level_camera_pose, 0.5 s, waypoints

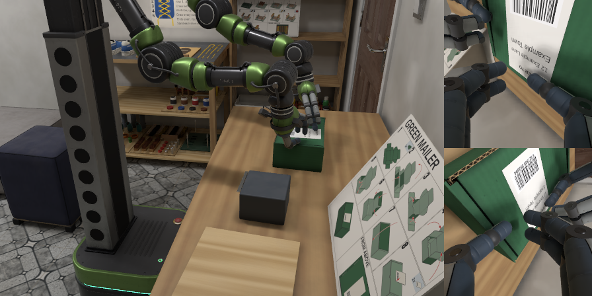R 220 471 1039, 47 65 60, 39 -76 53, 14, tips 0 -16 146, 12 15 147, -12 15 147. L 282 468 1115, 9 62 -78, 26 74 62, 23, tips 0 19 145, 12 -21 147, -12 -21 146. Base. Camera 1378, -1 44 90, 100 1 0
R555618510547565560539424553014t500500500i500500500m500500500 L570617529509562422526574562023t500500500i500500500m500500500 B500500500

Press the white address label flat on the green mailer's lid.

R555620509547565560539424552035t500479503 L560619532494565424520576562040t500516503
